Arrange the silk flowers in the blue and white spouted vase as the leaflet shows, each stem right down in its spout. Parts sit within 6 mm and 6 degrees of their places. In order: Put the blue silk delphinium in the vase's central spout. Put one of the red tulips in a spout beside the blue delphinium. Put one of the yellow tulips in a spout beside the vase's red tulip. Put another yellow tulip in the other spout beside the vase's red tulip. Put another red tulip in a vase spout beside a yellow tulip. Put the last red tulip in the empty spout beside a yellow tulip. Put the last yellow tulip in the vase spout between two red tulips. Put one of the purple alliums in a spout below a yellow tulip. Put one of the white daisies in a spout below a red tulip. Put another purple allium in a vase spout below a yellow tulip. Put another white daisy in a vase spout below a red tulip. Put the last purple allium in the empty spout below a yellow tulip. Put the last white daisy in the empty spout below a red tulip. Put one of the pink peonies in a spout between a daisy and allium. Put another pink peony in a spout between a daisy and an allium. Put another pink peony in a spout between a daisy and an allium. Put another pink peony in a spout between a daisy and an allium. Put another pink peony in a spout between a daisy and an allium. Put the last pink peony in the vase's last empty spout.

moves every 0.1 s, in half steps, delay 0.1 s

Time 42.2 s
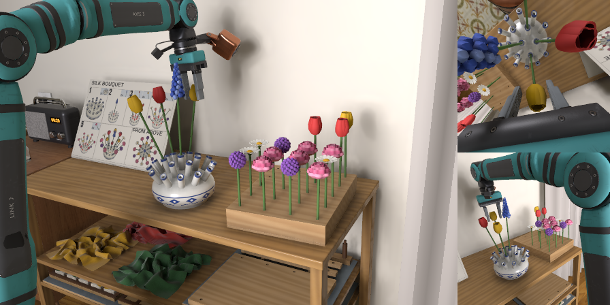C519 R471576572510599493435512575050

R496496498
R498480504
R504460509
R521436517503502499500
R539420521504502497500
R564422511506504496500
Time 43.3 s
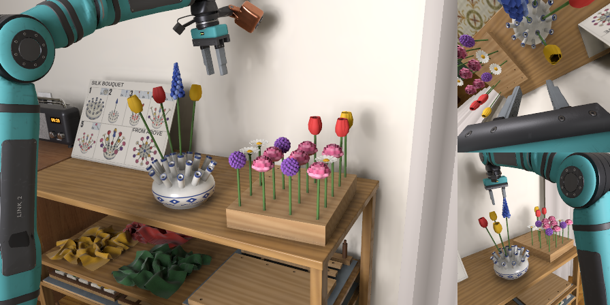C519 R494559570514599501438508578050

R630514431517510488500
R629520430517510488500
R628524427517508488500
R628526427516508490500
R626530426513506491500
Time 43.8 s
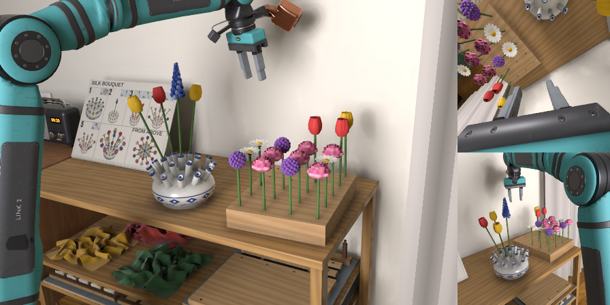C519 R519562557521597512443502582050

R626534426511506492500
R623540427507504495500
R618548429
R605560436
R588568445
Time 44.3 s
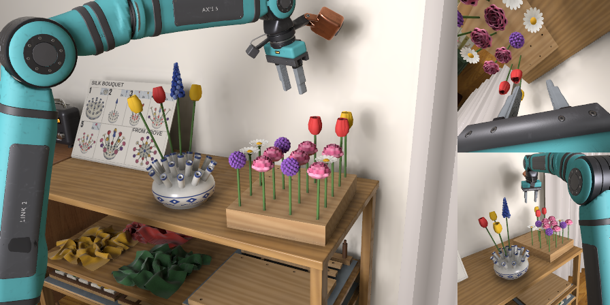C519 R543570542524596516446500584050

R560562461
R535554475
R512534488
hold
hold
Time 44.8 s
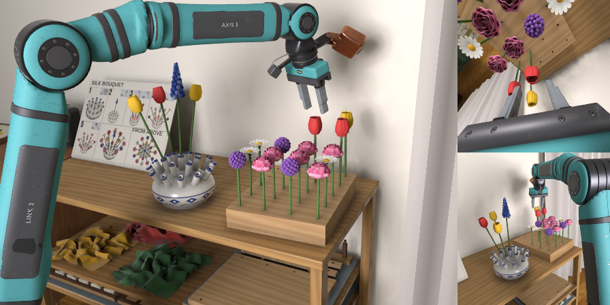C519 R551580537524596516446500584050

hold
hold
R498518499
R498538499
R498562499
R498572499
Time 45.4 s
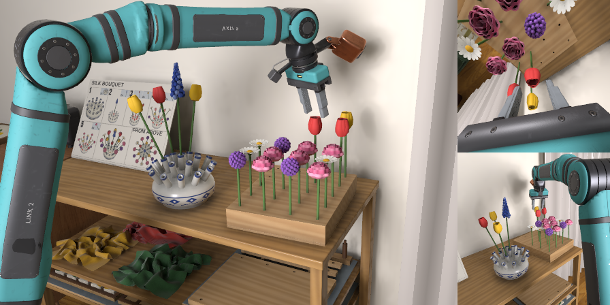C519 R551585537524596516446500584050

R498564499
R496548498
R496528498
hold
hold
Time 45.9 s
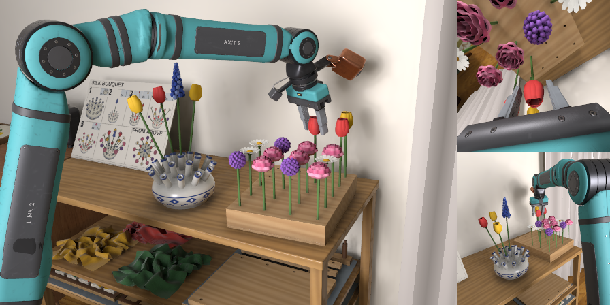C519 R551594537524596516446500584050

hold
hold
R498500499501500498460
R498500499501500498460
R498500499501500498460
R498500499500500500500
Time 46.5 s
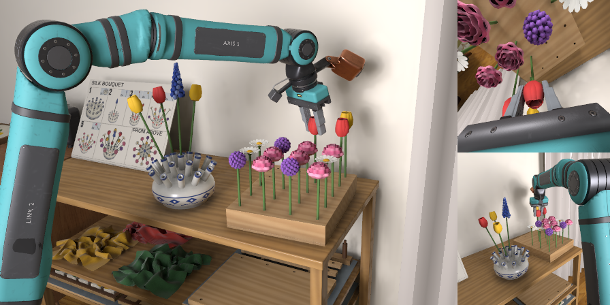C519 R551594537525596516446500584034

R499488497
R499468497
R496436498
R496404498
R484386501503502499500
R466380501506502496500
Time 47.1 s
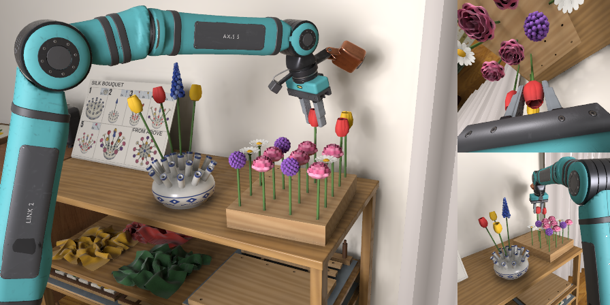C519 R551584537524596516446500584034

R437386505511504496500
R410394506514506494500
R387406511517508493500
R373420513520510492500
R363436510521510493500
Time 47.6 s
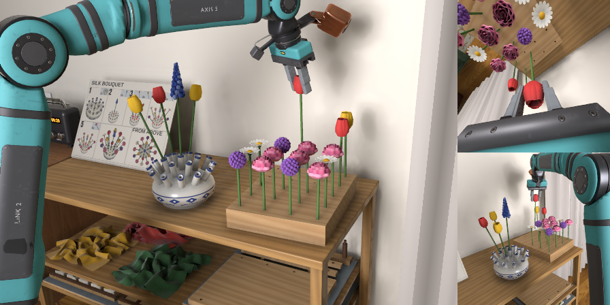C519 R535561539529593523449495586034

R357450505521510493500
R352460498521510493500
R351466490520510492500
R351470480516508495500
R351472471513506497500
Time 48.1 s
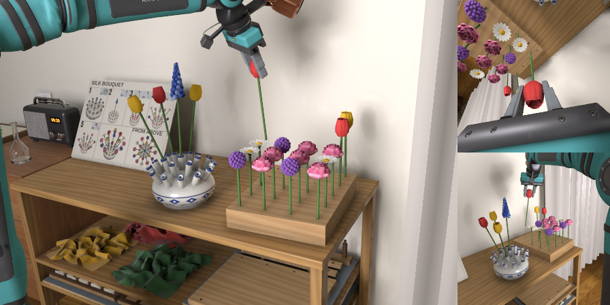C519 R510554540536588532455486588034

R352474465
R351478459504500500500
R351486457
R350496456
R351508457500500500500
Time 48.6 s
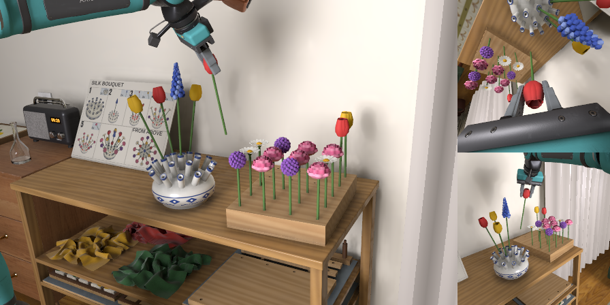C519 R481549534538585536456483588034

R352522460
R362538467
R377554474
R405562484
R437560496
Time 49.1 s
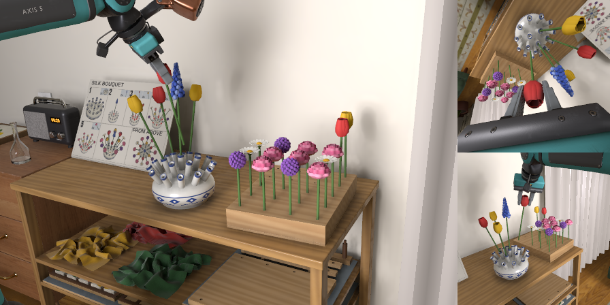C519 R452556527538585536456483588034

R468546502
R487528505
hold
hold
hold
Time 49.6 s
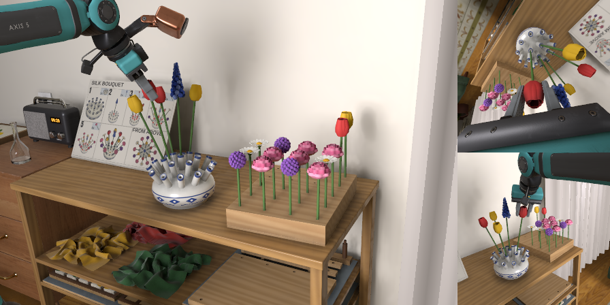C519 R448562527538585536456483588034

hold
hold
hold
R499504502
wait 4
R499508502
R500518504
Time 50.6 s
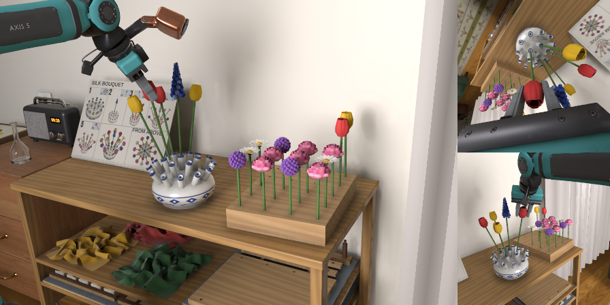C519 R449562527538585536456483588034

R503530508
R504538511
R503542513
R503542513501500498500
R503542513
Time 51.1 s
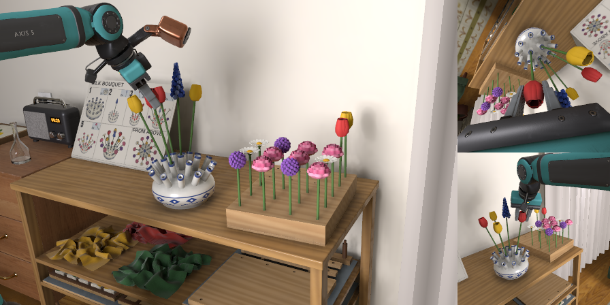C519 R449569529538585536456483588034

R504542511
R504534511
R501528507
hold
R499510502
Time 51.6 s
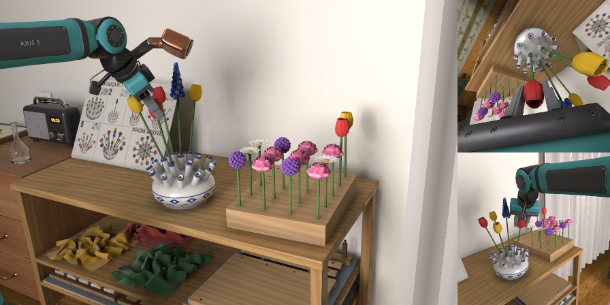C519 R450575531538585536456483588034

hold
hold
R499502502500500500500
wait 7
R497502501500500500516
hold
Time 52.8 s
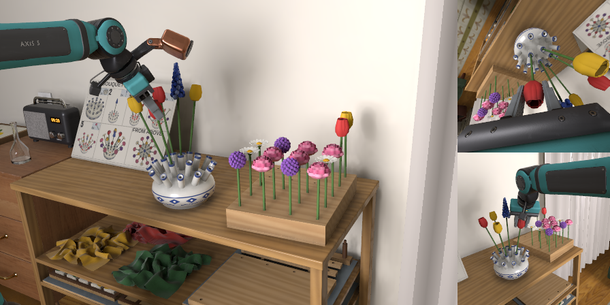C519 R450575531538585536456483588049

hold
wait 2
R497492496
R496476494
R504454491
R521432495
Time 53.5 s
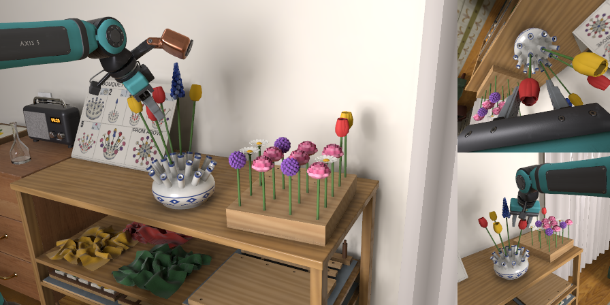C519 R450573530538585536456482588050

R550422498497498501500
R583420503496496500500
R614432505495492502500
R633450506493490501500
R646470503492488503500
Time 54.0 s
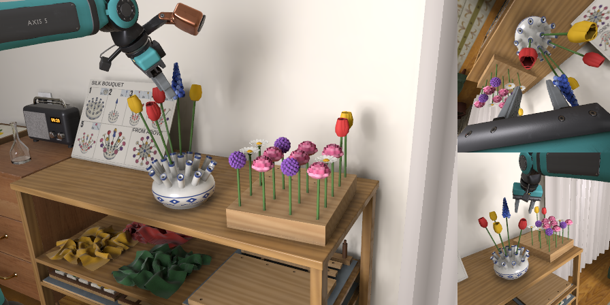C519 R466557530536586535453484587050

R650488503490488502500
R651500501488486501500
R649510501488484501500
R649516501488484501500
R649520501488484501500
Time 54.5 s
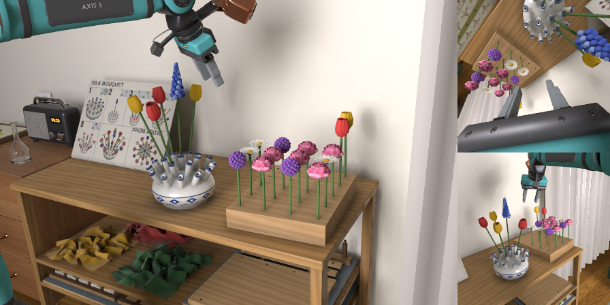C519 R495557530531590532445489583050

R648524500487482503500
R648526498486482502500
R648528498487482503500
R648530500488484501500
R647532501488484501500
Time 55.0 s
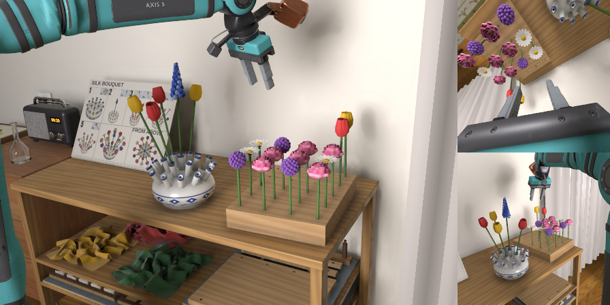C519 R522561530525593528436494577050

R646536503488484501500
R643540504488486501500
R643546504490488502500
R632554503493490501500
R619564503493490501500
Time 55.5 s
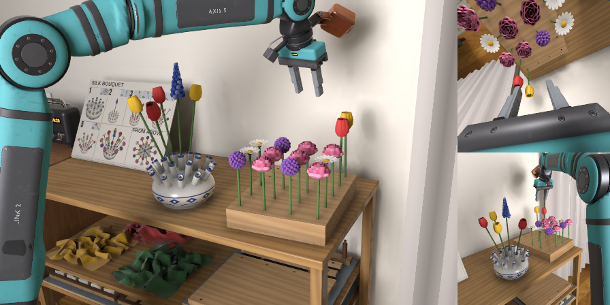C519 R551568530521595523429499570050

R590566502
R557560502
R529542501
R510524498
hold
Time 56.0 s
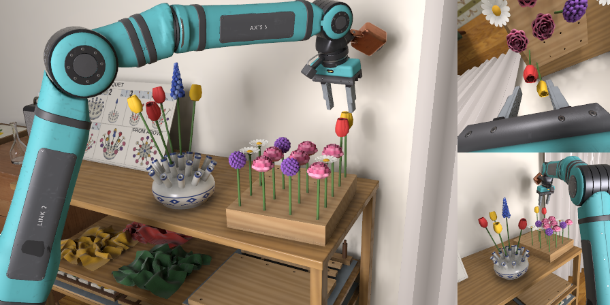C519 R566579531520596522426500567050

hold
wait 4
R497498496
hold
hold
hold
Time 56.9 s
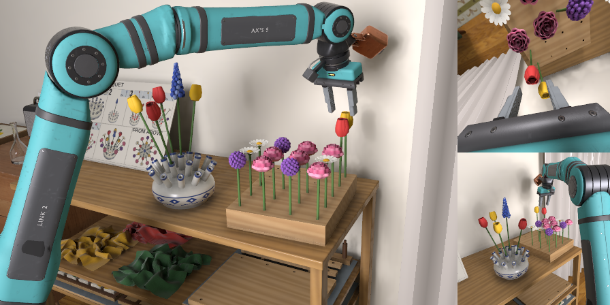C519 R566580530520596522426500568050

R496502498
R496518498
R496538498
R498560499
R498570499
R498564499
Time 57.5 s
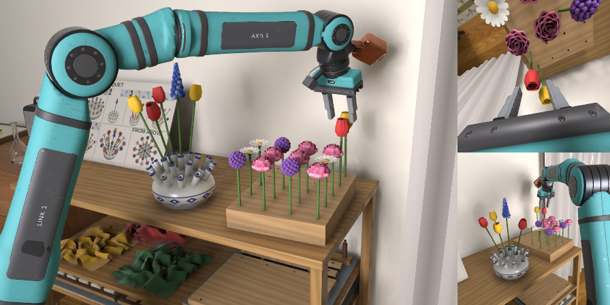C519 R566587530520596522426500567050

R496548498
R496528498
hold
hold
hold
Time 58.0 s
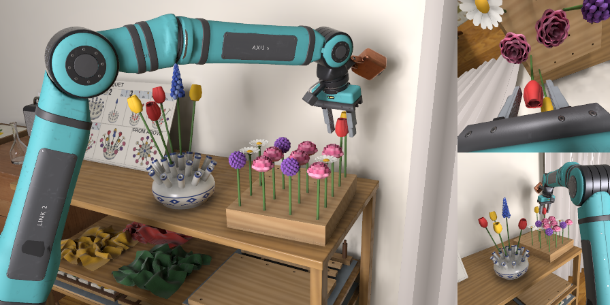C519 R566594530520596522426500568050

hold
R498498499500498500460
R498498499500498500460
R499500497500500500460
R499500497500500500490
R499488497500500500490
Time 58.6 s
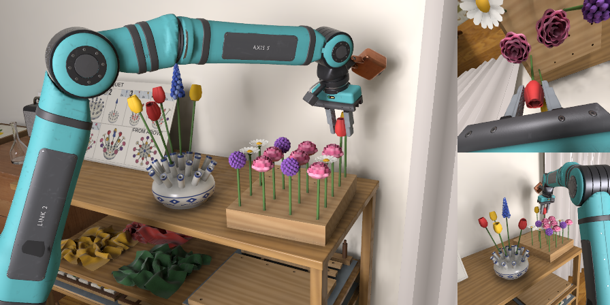C519 R566594530520596522426500567034

R498470499500500500490
R496440498
R496412498
R487392503
R474388512
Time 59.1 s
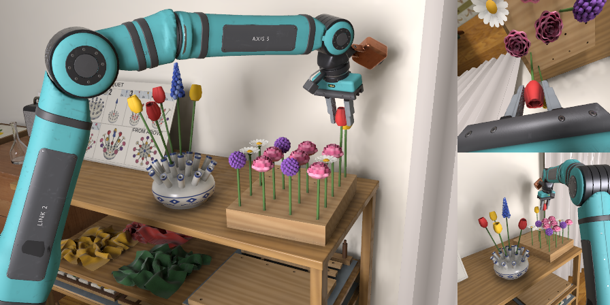C519 R566580530520596522426500567034

R449394526500498500500
R422402540501494503500
R399416550501490507500
R382432557501486512500
R371448561502482514500
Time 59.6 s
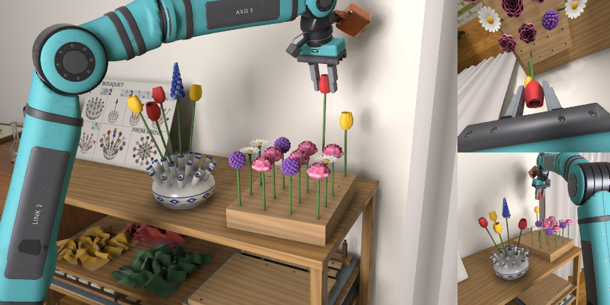C519 R550563539515596523423497563034

R364460562503478517500
R359466559505476518500
R356470551504474520500
R352476542504474520500
R347480529503474521500
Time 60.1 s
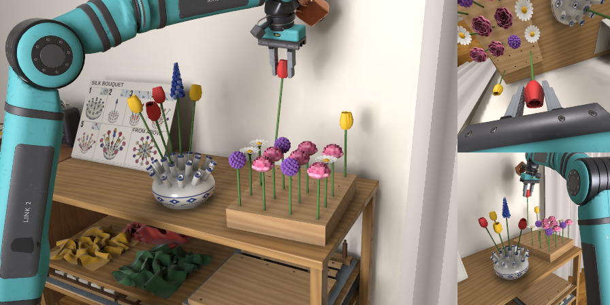C519 R526557550502597526415488551034

R345488519504474520500
R343496511504476520500
R351510508503478517500
R361526505502482514500
R389536503501488512500
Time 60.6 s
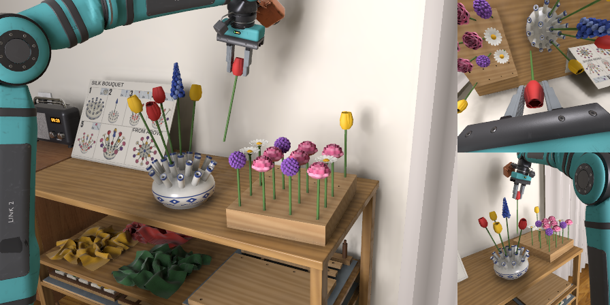C519 R497556553487596526410477537034

R422542499501492507500
R454534497
R477522497
hold
hold
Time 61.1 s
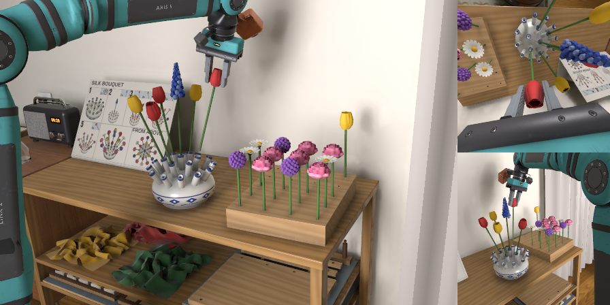C519 R487562554483595526410474534034

R498502499
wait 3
R494508499
R492518498
R489528499
R487536498
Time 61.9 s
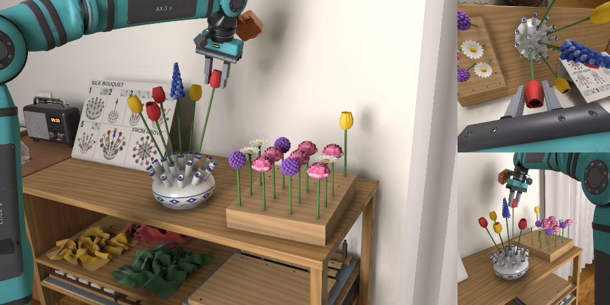C519 R486564554483595526410474534034

R486540497
R484542496
R484542496500500500500
R484540496
R487534498
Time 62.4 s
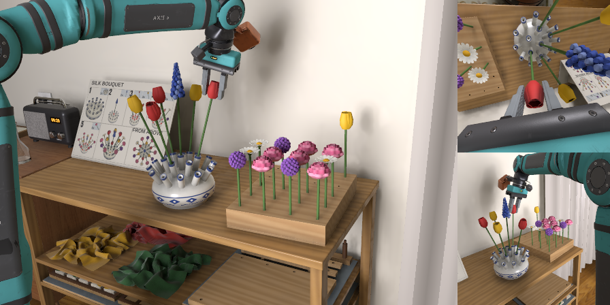C519 R484572553482595526410474534034

R490526497
hold
hold
hold
hold
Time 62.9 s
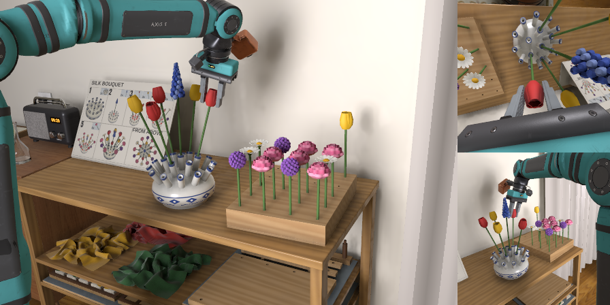C519 R483575553483595526410474534034

R498500499
hold
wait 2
R496500498500500500516
hold
hold
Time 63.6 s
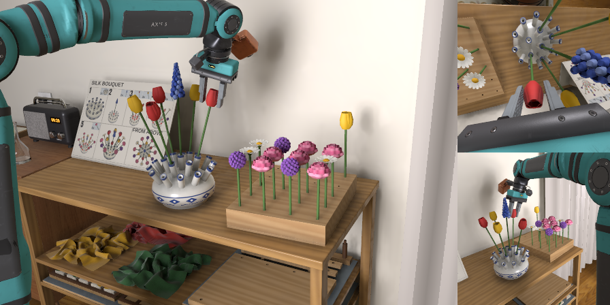C519 R483575553482595526410474534050

hold
R501494498
R506476501
R520452501
R539422502
R567410500501500498500
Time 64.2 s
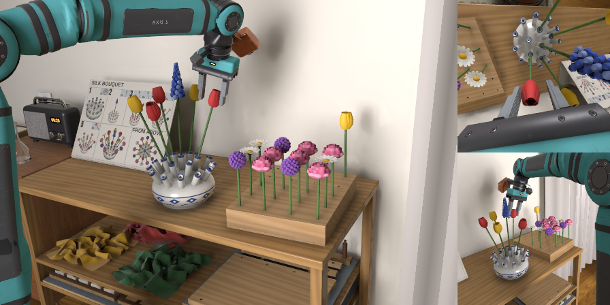C519 R485571554482595526410474534050

R597416499503502495500
R623440496503504490500
R642468493504506487500
R653492489506506483500
R658510487507508481500
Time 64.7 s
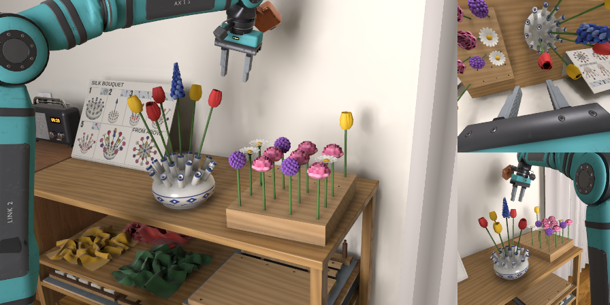C519 R506558553487595528409478535050

R657520484506510479500
R657528484507510477500
R658532483508510475500
R656534484508510475500
R656538484507510477500
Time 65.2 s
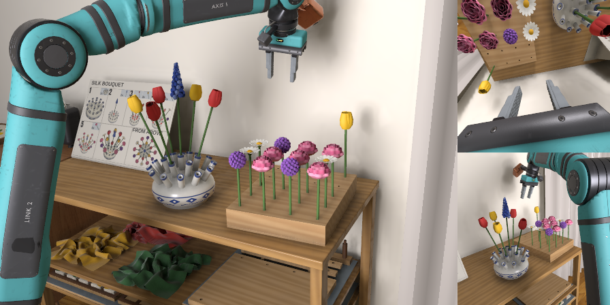C519 R537562550502595533409488540050

R653546484506510479500
R647554484505508480500
R631566485505506485500
R605572487504504488500
R569568492502502492500
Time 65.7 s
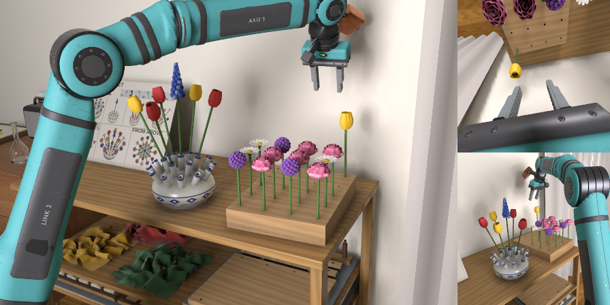C519 R565571547516592536411498545050

R538552495
R515532496
hold
hold
hold
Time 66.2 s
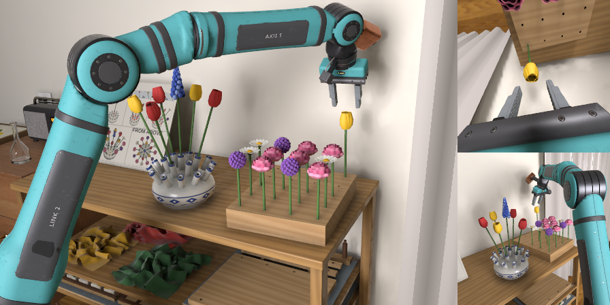C519 R573580546518591536411500545050

hold
R496518498
R496538498
R498560499
R498570499
R498564499
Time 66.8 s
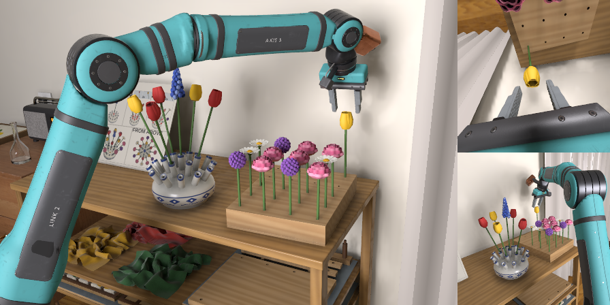C519 R573586546518591536411500545050

R496550498
R496528498
hold
hold
hold
